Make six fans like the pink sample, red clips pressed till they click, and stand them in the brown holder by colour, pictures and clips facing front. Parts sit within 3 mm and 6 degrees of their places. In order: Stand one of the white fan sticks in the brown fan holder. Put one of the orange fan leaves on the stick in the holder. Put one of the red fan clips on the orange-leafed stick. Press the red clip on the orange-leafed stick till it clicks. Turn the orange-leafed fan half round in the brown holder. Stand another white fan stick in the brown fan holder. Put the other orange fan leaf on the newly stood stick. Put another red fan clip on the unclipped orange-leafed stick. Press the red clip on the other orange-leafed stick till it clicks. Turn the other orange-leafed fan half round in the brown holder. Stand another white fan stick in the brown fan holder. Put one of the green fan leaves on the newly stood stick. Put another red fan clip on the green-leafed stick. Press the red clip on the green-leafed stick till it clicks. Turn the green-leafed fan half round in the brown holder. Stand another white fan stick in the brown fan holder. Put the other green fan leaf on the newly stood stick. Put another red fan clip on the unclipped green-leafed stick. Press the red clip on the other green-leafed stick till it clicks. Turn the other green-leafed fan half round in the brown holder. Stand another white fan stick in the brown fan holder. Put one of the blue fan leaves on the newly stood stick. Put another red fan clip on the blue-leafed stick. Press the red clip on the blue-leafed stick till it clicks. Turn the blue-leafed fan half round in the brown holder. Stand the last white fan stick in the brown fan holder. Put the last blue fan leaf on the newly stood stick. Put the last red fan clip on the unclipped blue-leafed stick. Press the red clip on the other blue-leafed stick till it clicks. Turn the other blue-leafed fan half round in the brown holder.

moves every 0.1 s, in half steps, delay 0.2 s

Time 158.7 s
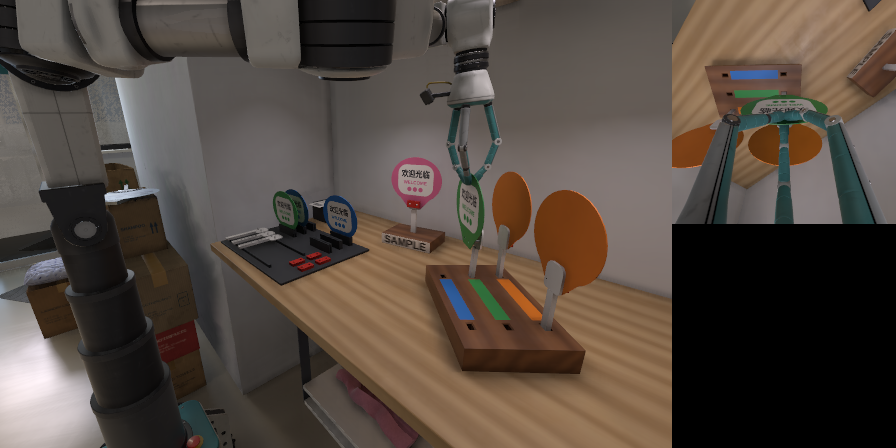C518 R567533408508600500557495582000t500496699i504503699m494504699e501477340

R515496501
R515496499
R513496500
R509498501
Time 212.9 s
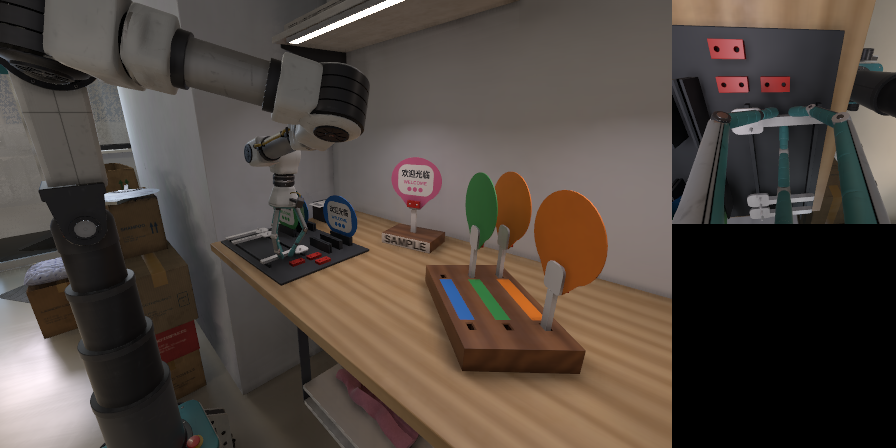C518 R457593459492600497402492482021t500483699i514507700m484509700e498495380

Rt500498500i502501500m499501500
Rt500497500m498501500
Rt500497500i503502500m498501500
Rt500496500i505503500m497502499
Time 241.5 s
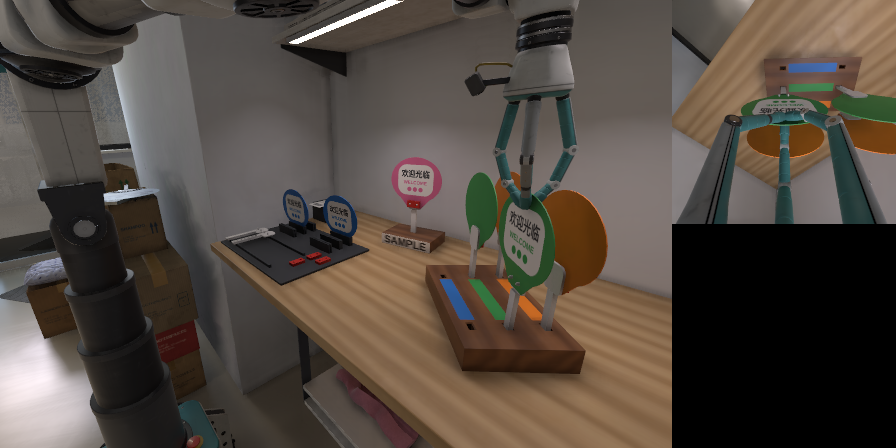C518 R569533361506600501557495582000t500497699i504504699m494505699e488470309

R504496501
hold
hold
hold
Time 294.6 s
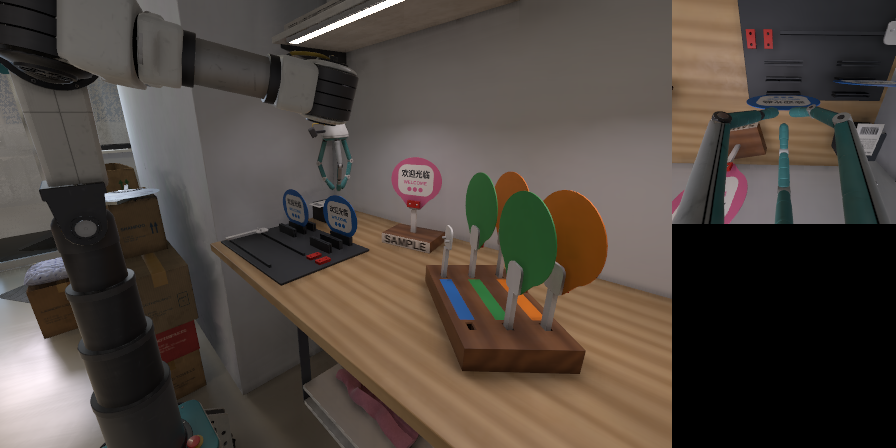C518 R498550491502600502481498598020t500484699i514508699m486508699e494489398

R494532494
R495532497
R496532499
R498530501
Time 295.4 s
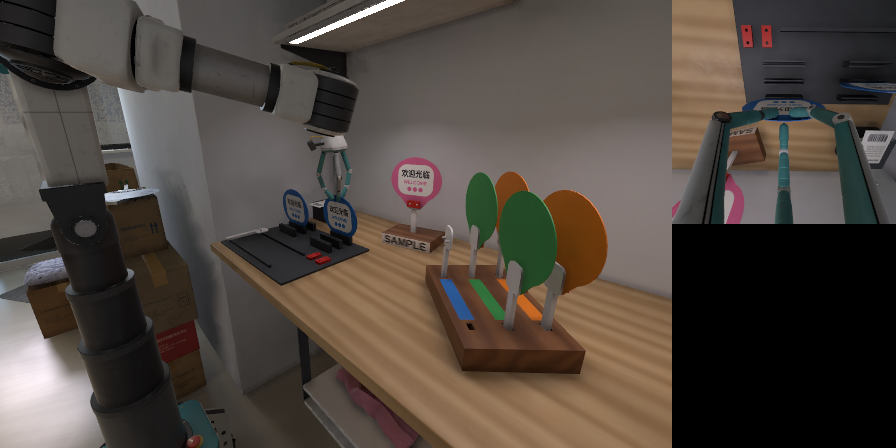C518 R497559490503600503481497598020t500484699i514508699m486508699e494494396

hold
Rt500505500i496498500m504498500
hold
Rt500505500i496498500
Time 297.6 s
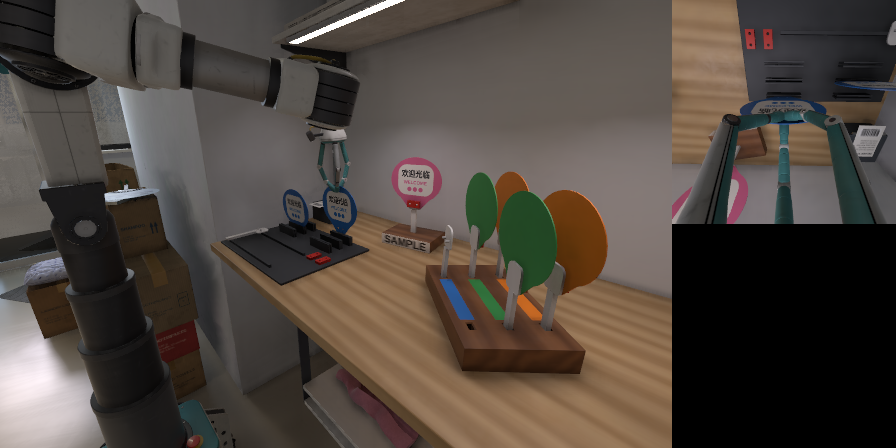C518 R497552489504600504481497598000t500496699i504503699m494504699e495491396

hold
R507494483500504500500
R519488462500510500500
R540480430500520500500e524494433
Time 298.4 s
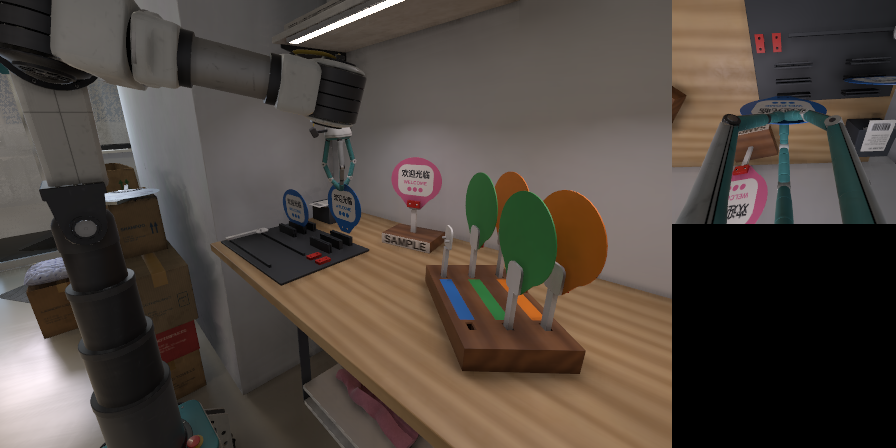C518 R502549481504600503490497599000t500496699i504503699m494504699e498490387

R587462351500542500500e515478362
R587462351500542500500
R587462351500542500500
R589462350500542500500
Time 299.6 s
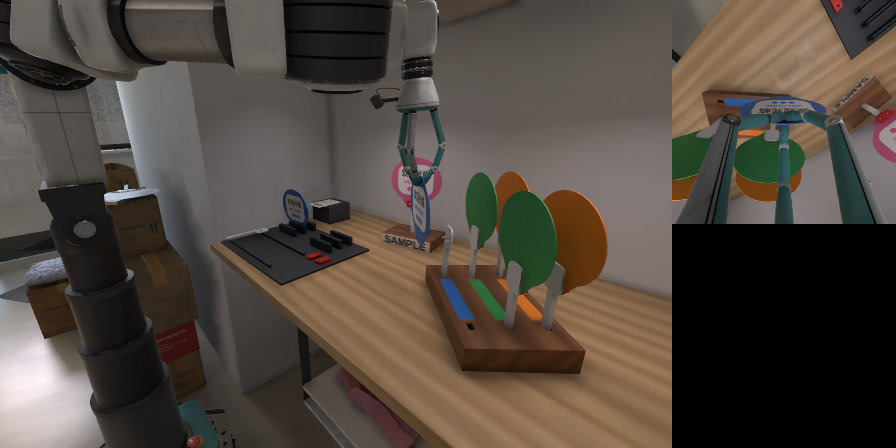C518 R544534414506600502551495586000t500496699i504503699m494504699e499481333

R515496495499502498500e500494500
hold
hold
hold
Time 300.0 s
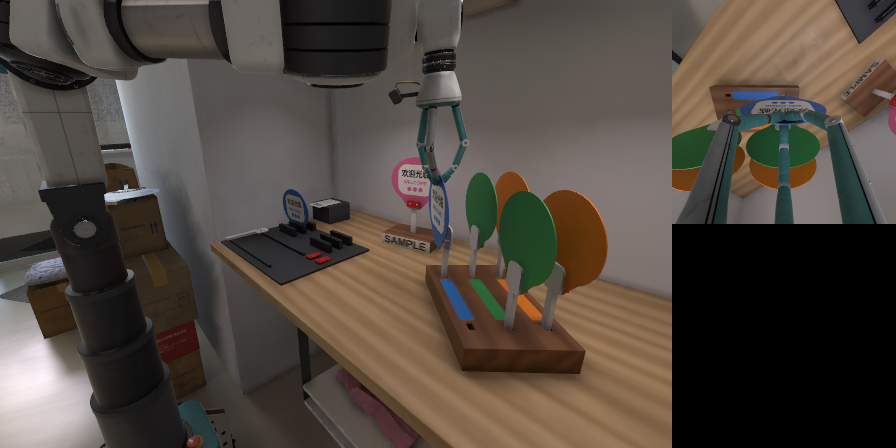C518 R551533410505600502554495584000t500496699i504503699m494504699e498480332

hold
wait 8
R503496501
R507496502
R513496502
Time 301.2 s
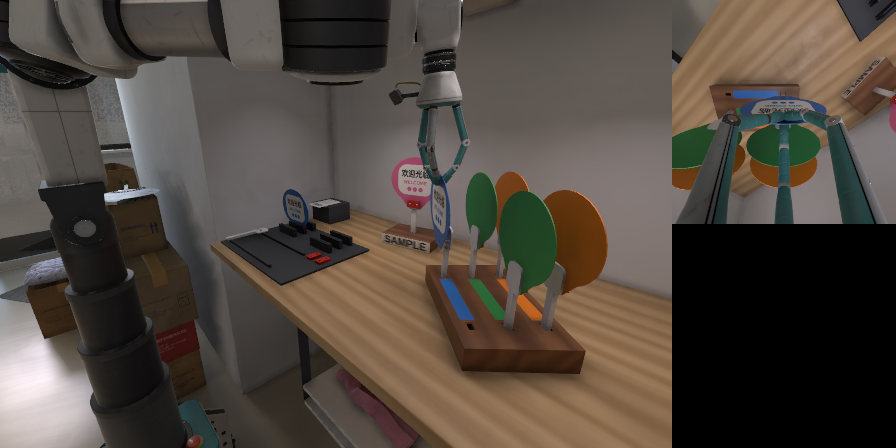C518 R551533409506600502555495583000t500496699i504503699m494504699e498479332

R515498501
R515498499
R515498499
R513496500
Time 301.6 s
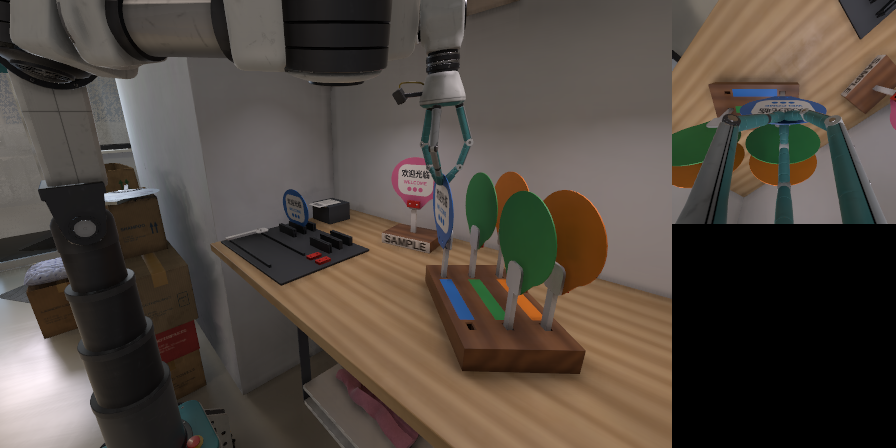C518 R553533410506600502555495583000t500496699i504503699m494504699e499479333

R509498503
R507498502
R506500498
R505498496
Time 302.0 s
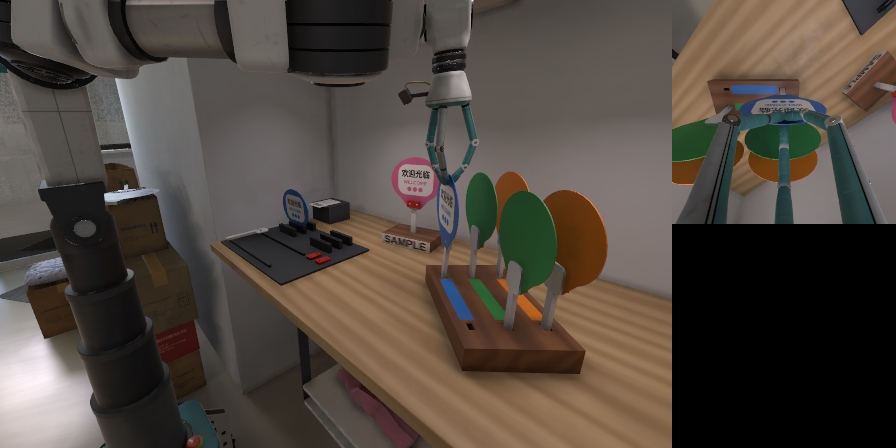C518 R556533410506600502555495583000t500496699i504503699m494504699e499479335

R506496494
R506496498
R505494503
R505496503
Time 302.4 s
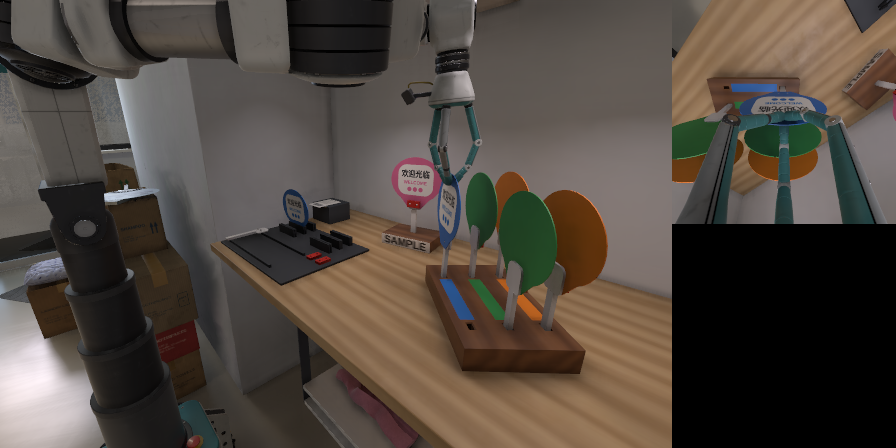C518 R557533409506600502555495584000t500496699i504503699m494504699e499479335

hold
hold
R499496498
hold
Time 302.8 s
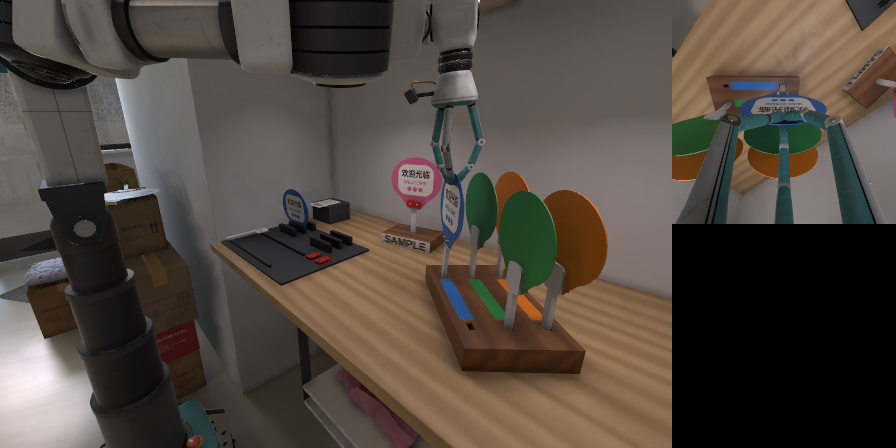C518 R559533409506600502555495583000t500496699i504503699m494504699e500479336

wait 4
Rt500510496i487492494m514492494
Rt500501498i496497497m506497497
Rt500491501i506503500m496502500
Rt500488501i510505501m492504501
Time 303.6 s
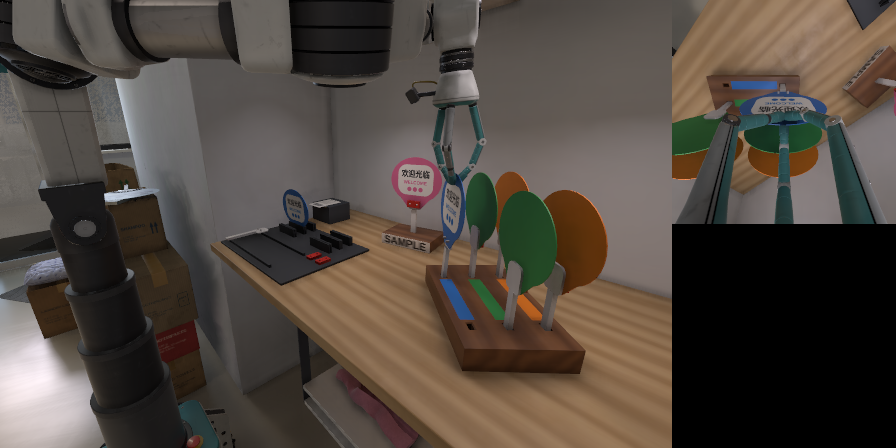C518 R559533409506600502555495583000t500496699i504503699m493504699e500479336

Ri509506501m492505501
Rm495503501
hold
hold
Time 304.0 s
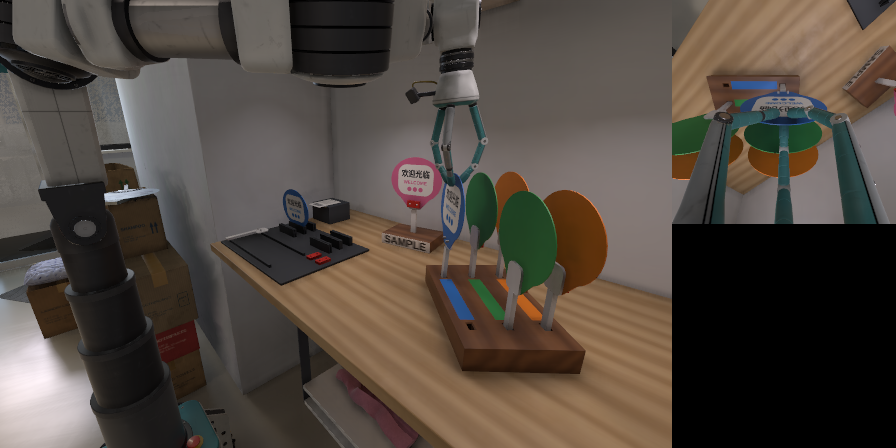C518 R559533409506600502555495583017t500484699i513507699m487507700e500479336

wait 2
R494490483
R494482462
R492478433
R490478413500498500500t500497500i502501500m498501500
R481486411500494500500t500493500i506503500m494503500
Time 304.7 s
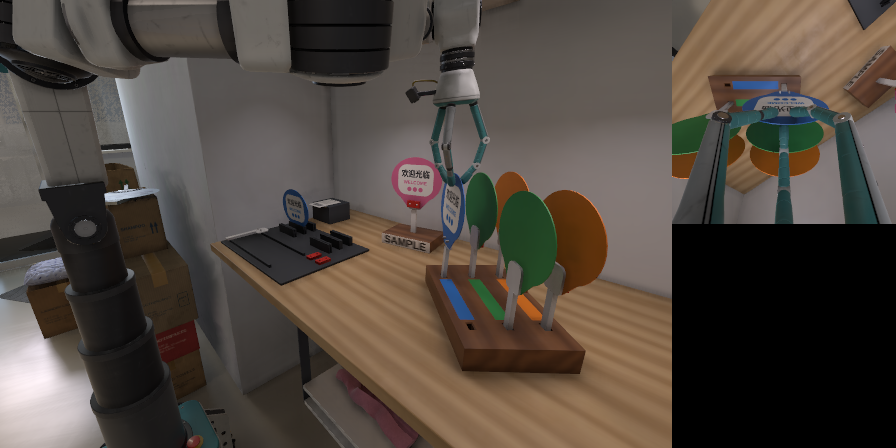C518 R559532407506600502555495583021t500483699i514508699m485509700e499479334

R467494425500486500500i506503500
R440506459498474501500
R415518497498458501500
R392534538496444501500
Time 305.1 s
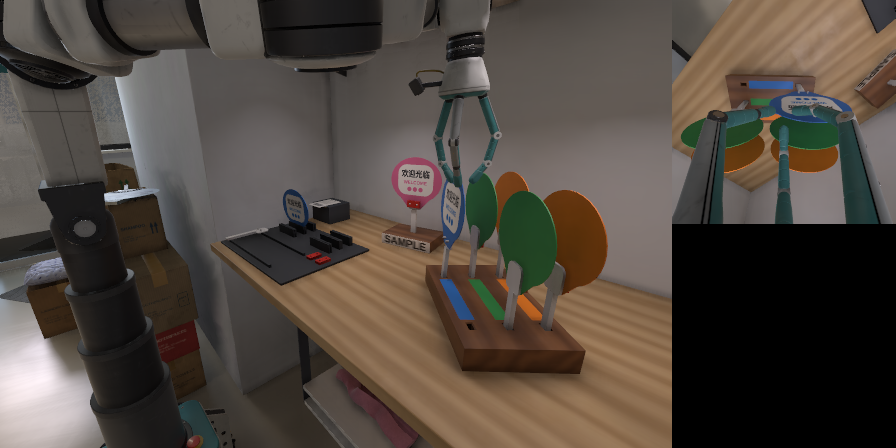C518 R557530394506600502553495585032t500477700i519511699m481511700e495477323

R383548566496432501500
R379566587497424503500e504520511
R383576598497418503500e511524528
R387582603497418503500
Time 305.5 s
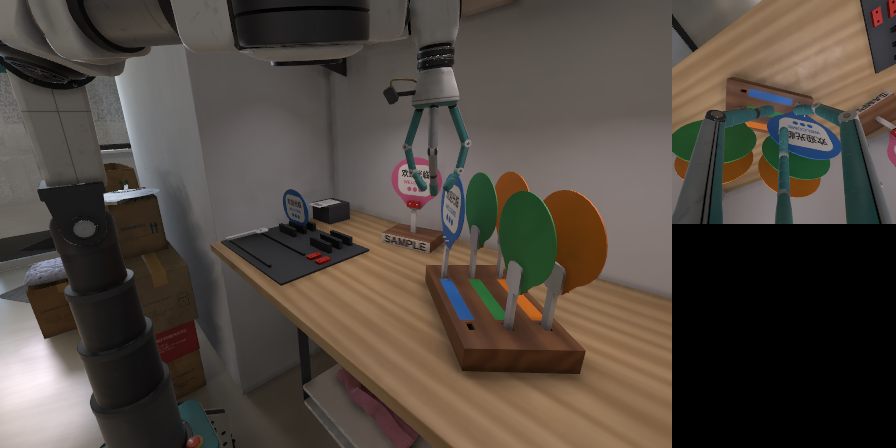C518 R543535397506600502529496596035t500476700i521512699m479512700e492478317

R389584604497418503500
R389584604499418503500
R389584602498418501500
R389584602498418501500
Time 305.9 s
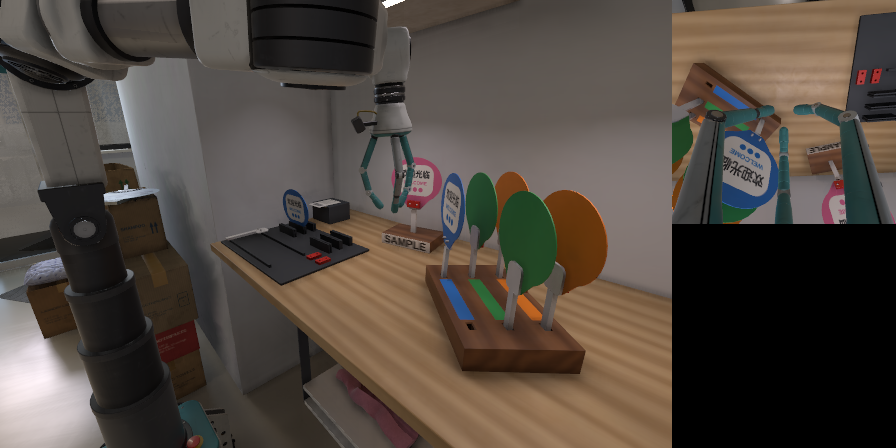C518 R525547412504600502485498599035t500476700i521512699m479512700e495482324

R389586602498418501500
R389586604496418501500
R389586604498420501500e506552599
R394582600498424501500
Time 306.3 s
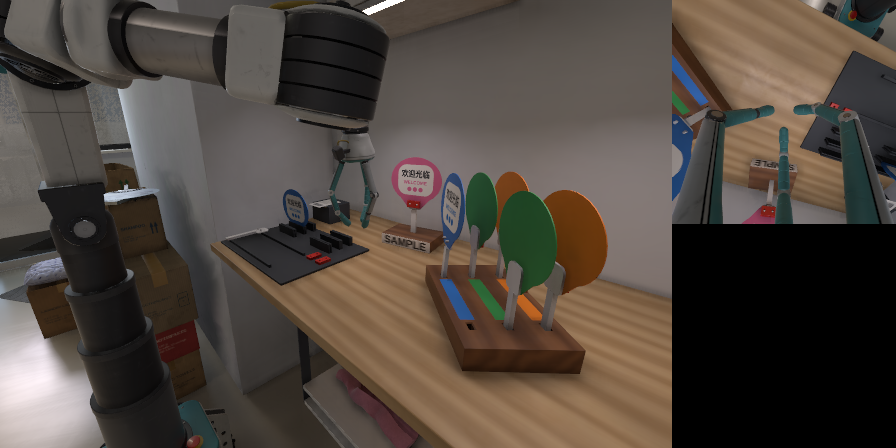C518 R508561428502600502444500583035t500476700i521512699m479512700e498491336

R404578591498430501500
R421576573498442501500
R440576554500456500500
R461566534501474502500
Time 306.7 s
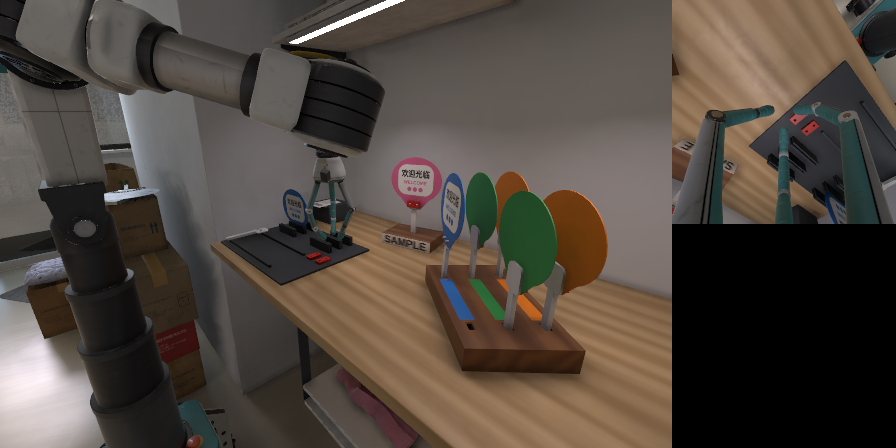C518 R492574444501600500415500552035t500476700i521512699m479512700e498499353

R478552518500486500500
R490530508
R494516502
hold
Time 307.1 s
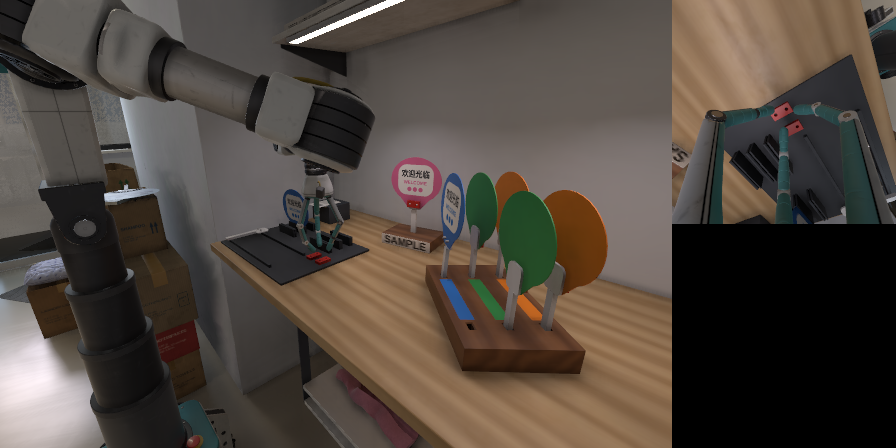C518 R485585451500600500406500535035t500476700i521512699m479512700e497505361

hold
hold
hold
hold
R498510501
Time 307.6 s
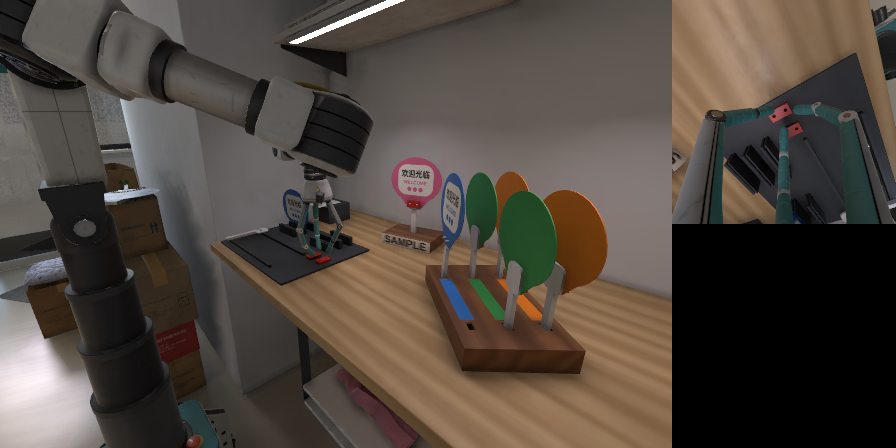C518 R484588451500600500406500534035t500476700i521512699m479512700e496506361

R499522498502500499500
R499530498
R499532498
R497528499
R496524501
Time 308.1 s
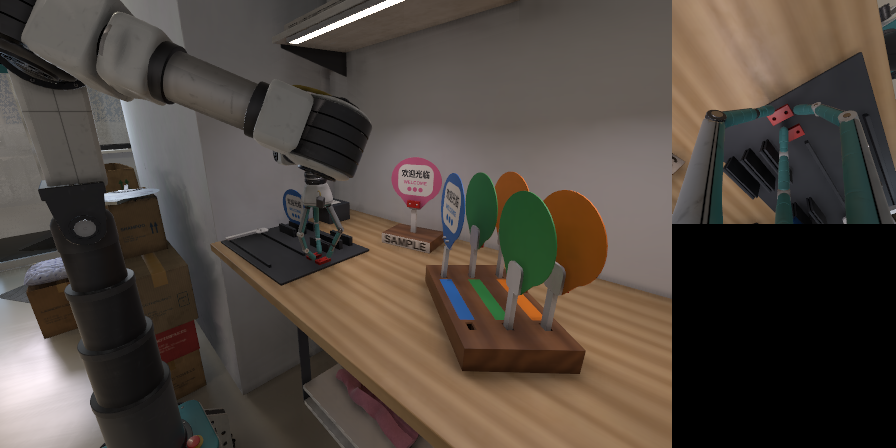C518 R484591451500600500406500534035t500476700i521512699m479512700e496508361

hold
hold
hold
hold
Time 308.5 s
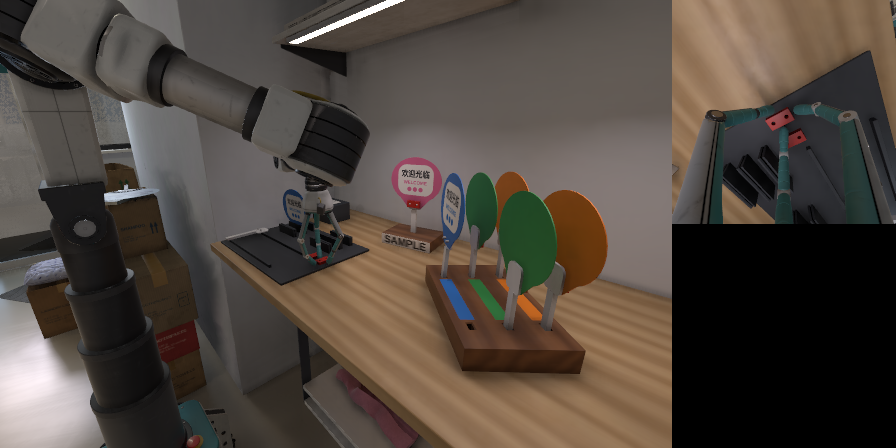C518 R484595451500600501406500534035t500476700i521512699m479512700e495509361

Rt500505500i496498500m505497500
hold
Rt500505500i496498500m505497500
Rt500505500i496498500m505497500
Rt500501500i496498500m501500500
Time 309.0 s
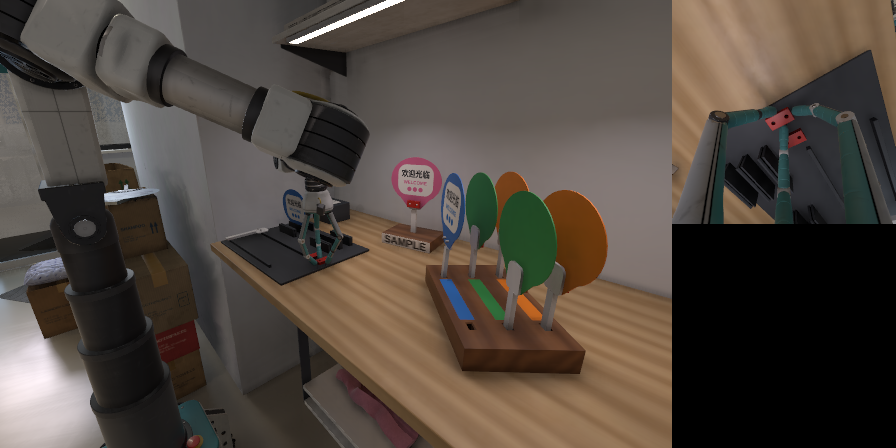C518 R484595451500600501406500534027t500481700i517510699m483509700e495510361

R497500499t500501500i499499500m503499499
Rt500507497i492495497m511494496
Rt500514495i485491494m518489493
Rt500518494i480489492m522486491
hold
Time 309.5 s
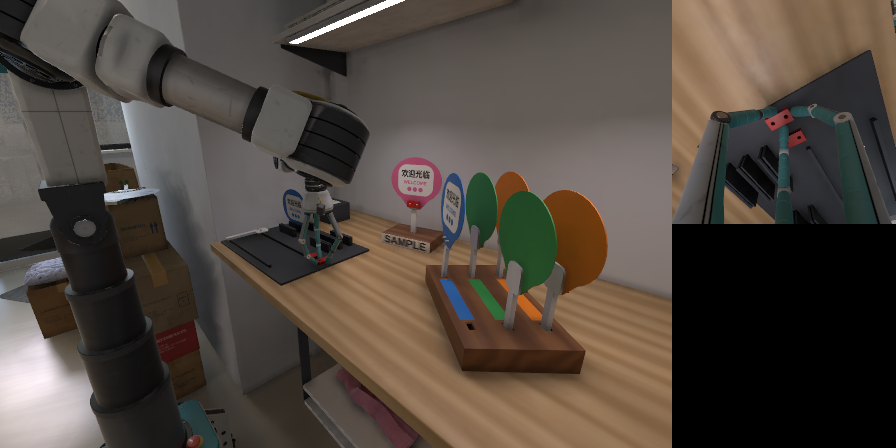C518 R484595451500600501406500534024t500482700i515509699m484509700e495510361

R498490501t500511497i488493496m514489495
R498474501m514489494
R498460501
R498456501500498500500
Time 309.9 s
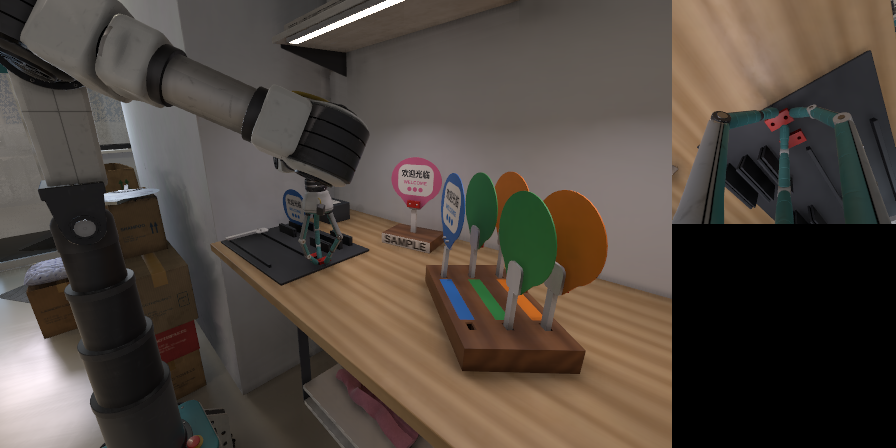C518 R484595451500600501406500534020t500484699i514508699m485509699e495510361

R498462501
hold
hold
hold
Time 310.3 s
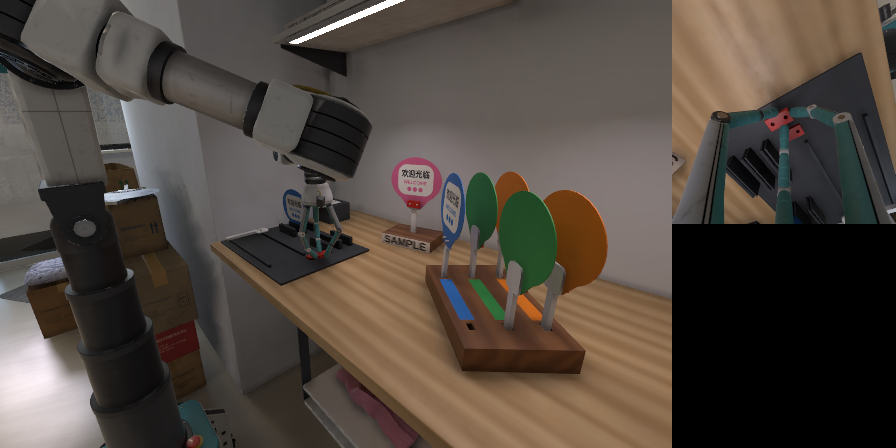C518 R484589451500600501406500533021t500483699i514508699m485509699e496507360

hold
Rm514488494
R496494501
R497478499
R503462497499498496500
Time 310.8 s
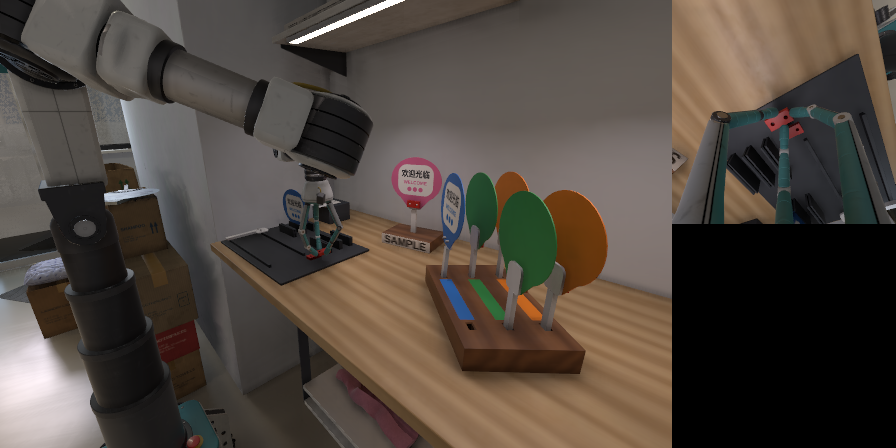C518 R485588451500600500406500533021t500483699i514508699m485509699e496507360

R518450485493494485500
R535448472487488473500
R558458453479480456500
R577468439473474444500t500512496i488493495m515487494
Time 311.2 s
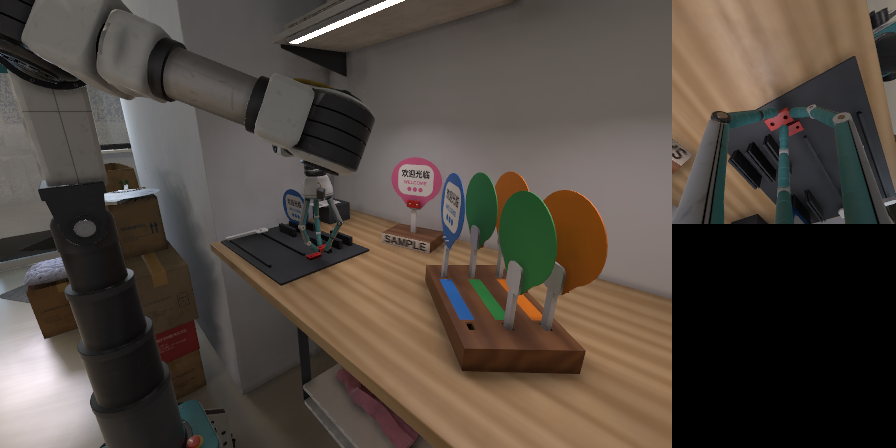C518 R486584451502600500405502532021t500483699i514508699m485509699e497505360

R590474430468470435500t500514495i486492494m517486492e509474497
R597476425467468431500t500512496i488493495m515487494
R597476424466468429500t500514496i486492495m517486493
R596478422466468429500t500515495i485490494m520485492
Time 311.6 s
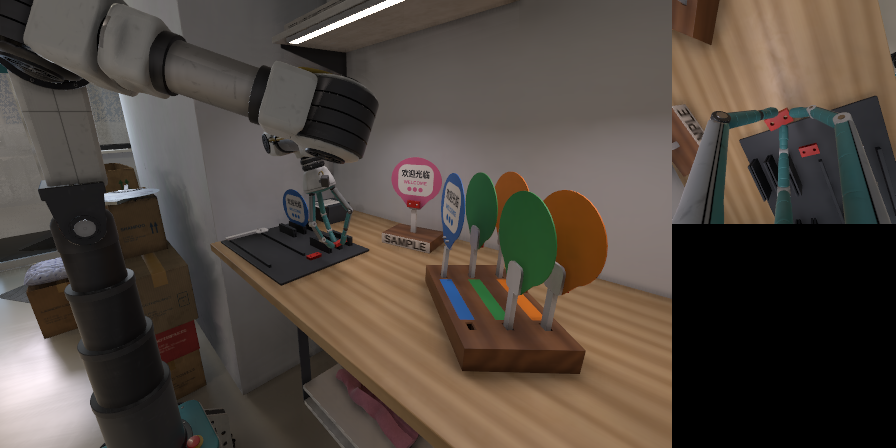C518 R498578441528595490406530518021t500483699i513508699m484508699e498501361

R599482418466468429500t500516494i484489493m521485490
R605484417465466427500
R607486416465466427500m521485491
R603486415465466427500e499494458
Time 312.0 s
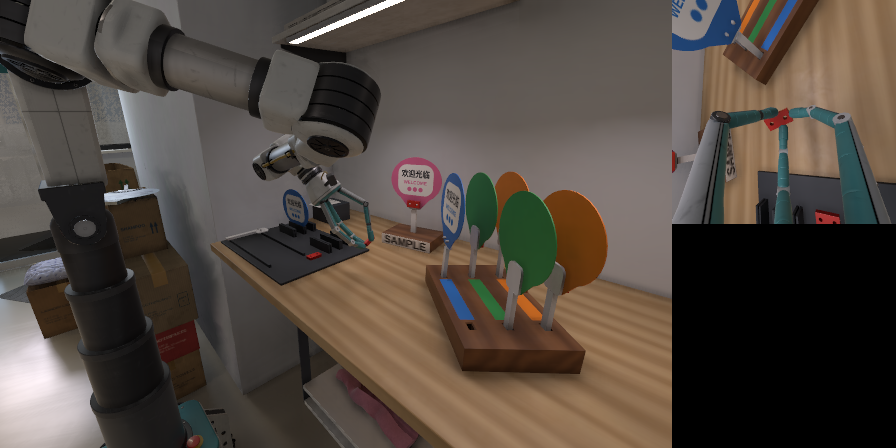C518 R517574429564575482423564494020t500483699i513508698m484508700e499499358

R584486424466466429500t500514496i487492495m517486493e494508456
R565484430468466430500t500511497i491494497m514488494e485526448
R553486444472470440500e480536446
R550486454477476451500t499513496i489492496m517487493e480530447
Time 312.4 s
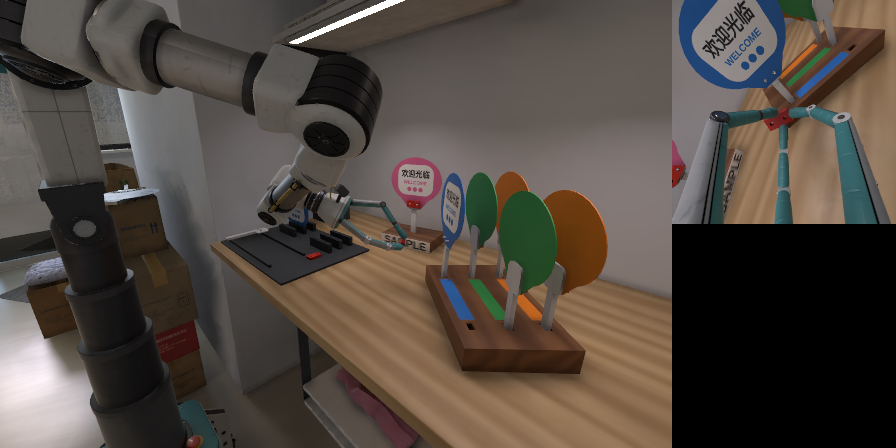C518 R535570416590542485456584469020t500483698i513508698m485508699e499498352

R547490472485484467500t499512497i491494497m515488494e484522459
R543494484491492480500e490512470
R527496493
R514496497499498496500i491494496
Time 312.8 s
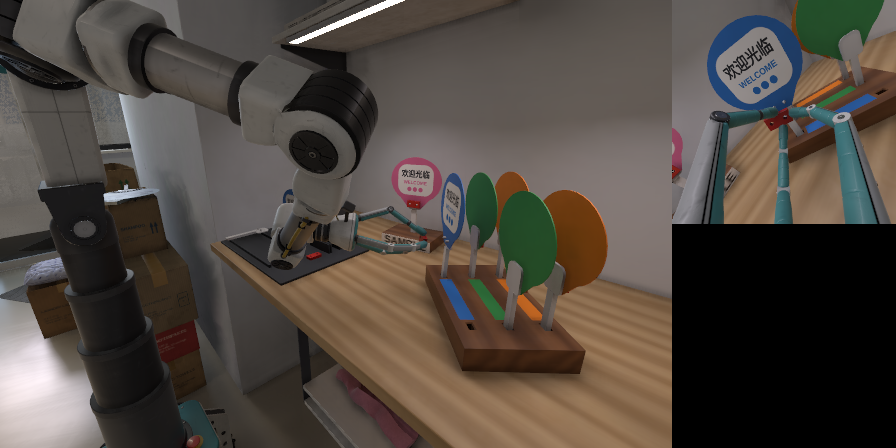C518 R545566408599513495486587453021t500483699i513508699m484508699e496503344

hold
hold
hold
hold
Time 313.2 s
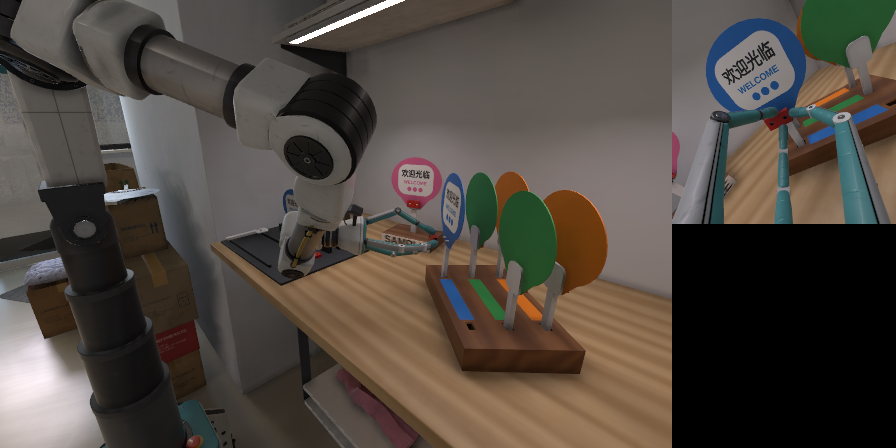C518 R549566407600509496490587451021t500483699i513508698m484508699e495504342

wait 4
Rt499513496i492494497
hold
hold
R509498501497498499500e494506489
R521498499497498497500e492508482
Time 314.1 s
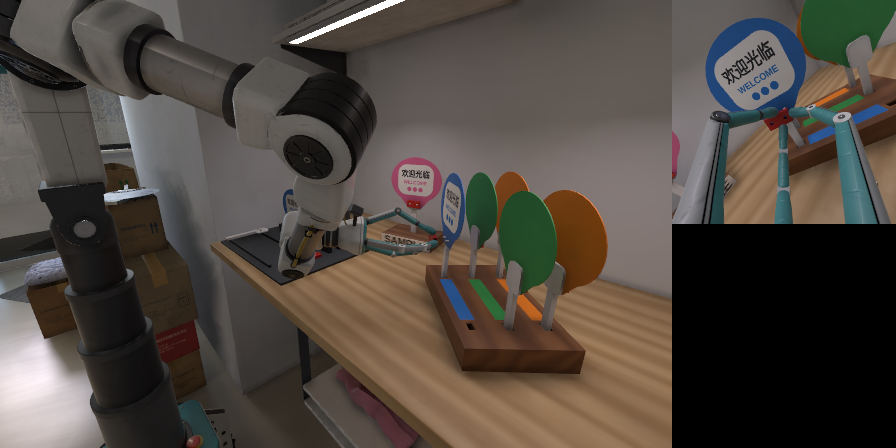C518 R549566407600509496490587451021t500483699i513507698m485508699e495504342

R527500497497498497500e492508482
R525498498
R521498499
R517496501t499513496i493494498
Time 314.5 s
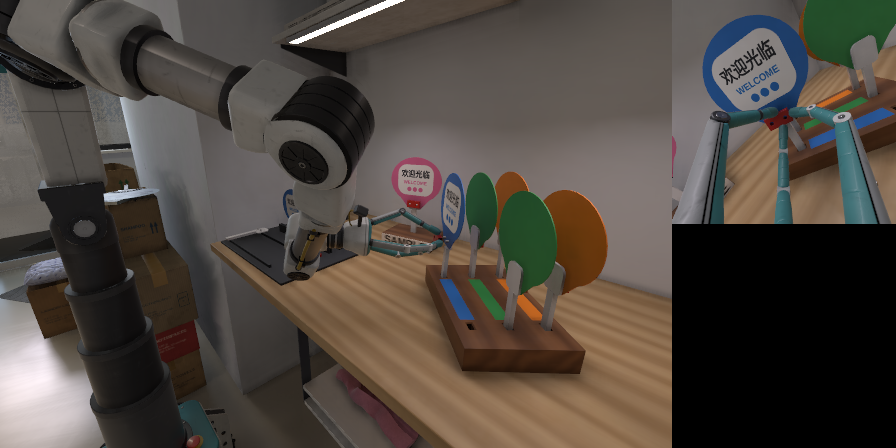C518 R552566407600508497491586450021t500483699i513507698m485508699e494505340

R511496501500498500500
hold
hold
hold
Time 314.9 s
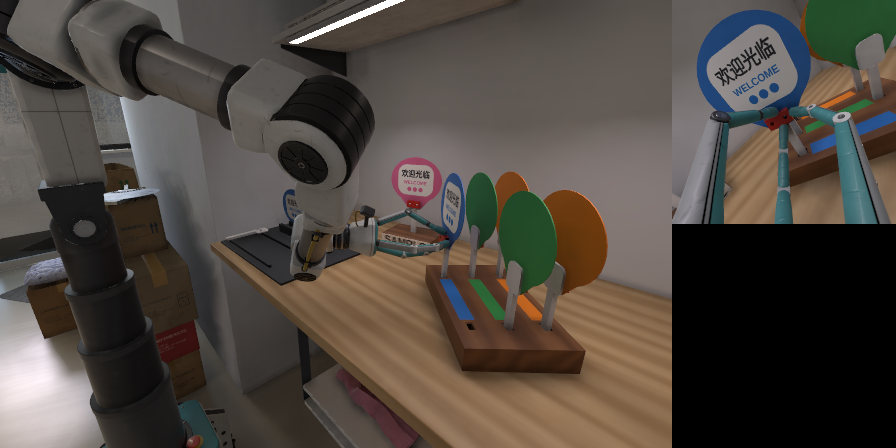C518 R555566407600508497492586450021t500483699i514507699m485508699e494505340

Rt499513496i492495497m515486493
hold
hold
Rt500507498i496497499m508493497
Rt500499500i500499500m501500500
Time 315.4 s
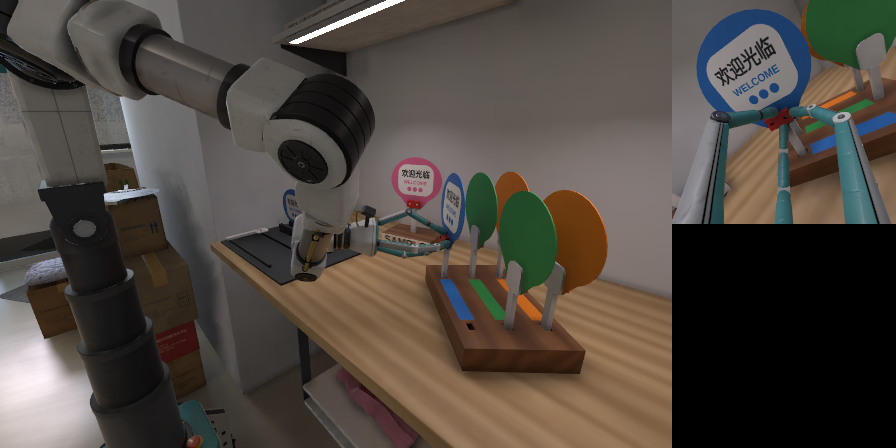C518 R555566407600508498492586450021t500483699i514508699m485508699e494505339

Ri501500500m499500500
Rt500498500i501501500m498500500
Rt500498500i502501500m498500500
Rt500498500i503501500m498501500
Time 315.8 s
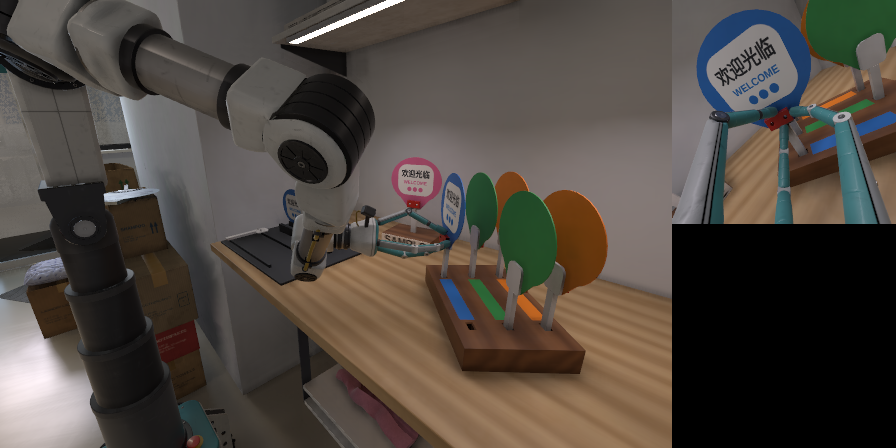C518 R555566407600508498492586450024t500481699i515508699m484509700e494505339

Rt500496500i505503500m496503500
hold
hold
Rt500499500i501501500
